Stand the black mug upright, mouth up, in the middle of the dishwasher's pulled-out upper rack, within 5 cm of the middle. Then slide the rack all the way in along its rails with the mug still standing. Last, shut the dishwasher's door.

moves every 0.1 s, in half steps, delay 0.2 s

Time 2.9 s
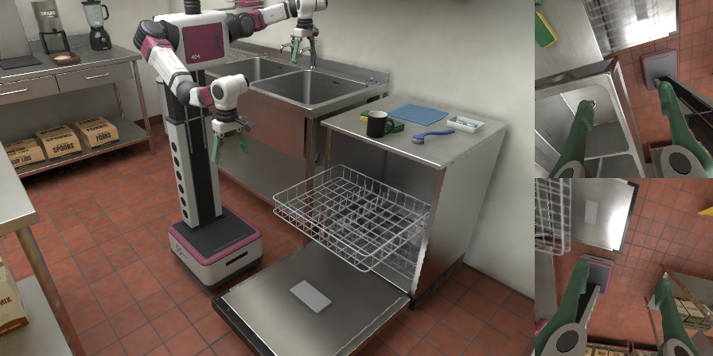C530 R471633513500600500423500437100e435595560 L542591654500600500423500437100e536544713

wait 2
L498500494497496503500
L495500487494490507500
L491500480489484511500
L488500472485478515500
L485498465483472520500
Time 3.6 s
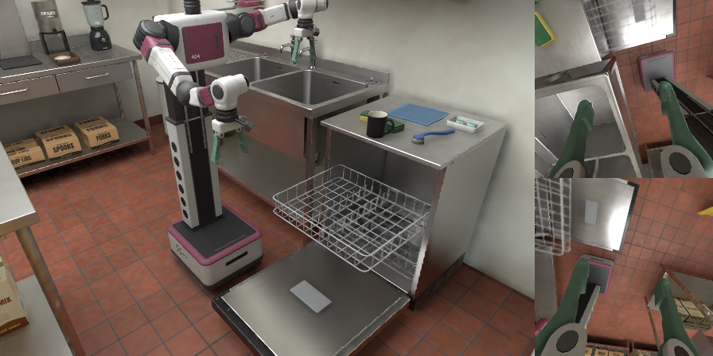C530 R471633513500600500423500437100e435595560 L541591653498600498425497434100e537547712

L481494456479466526500
L482488447475458533500
L484482442475452539500
L486474436475448548500
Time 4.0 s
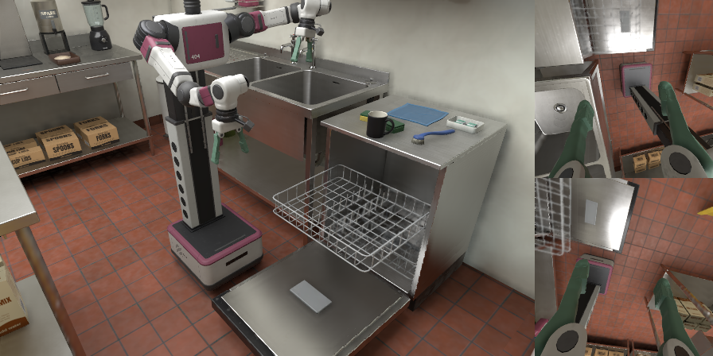C530 R471633513500600500423500437100e435595560 L538590645484597483442477422100e537551712

L491466432474444557500
L497458432476440567500
L506450432478438577500
L518442436480438587500
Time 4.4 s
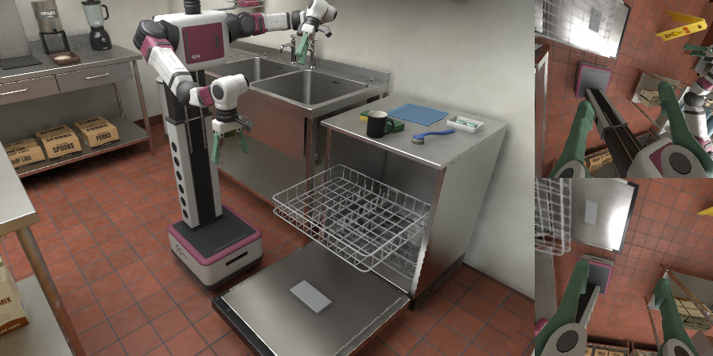C530 R471633513500600500423500437100e435595560 L535585632464582455489449415100e539559710

L533436440483440597500
L552432448485442607500
L571434457485446617500
L588444467487454627500
